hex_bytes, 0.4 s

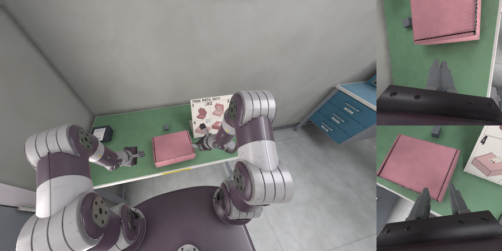R 50 648 408, -45 77 45, 70 0 71, 40. L -286 685 357, 18 80 58, -1 59 -81, 4. Base. Head -12 50. Camera 827, 0 77 64, 100 0 0

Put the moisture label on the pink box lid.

5F4AA863F6607BEA0293038C6FC75E88C6EF777C40800800800800800
